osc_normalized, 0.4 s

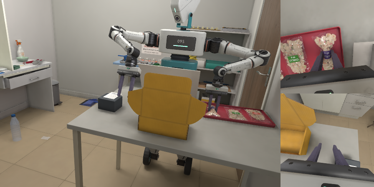R 620 -242 140, 49 -1 -87, -3 -100 0, 50. L 329 275 20, 4 0 -100, 4 -100 0, 32. Base. Camera 1628 119 531, -91 -24 -33, -28 96 6

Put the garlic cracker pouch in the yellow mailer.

[0.000, 0.000, 0.000, 0.000, 0.000, 0.000, 0.22, -0.001, 0.002, 0.151, 0.000, 0.000, 0.000, 0.59, 0.000, 0.000, 0.000]
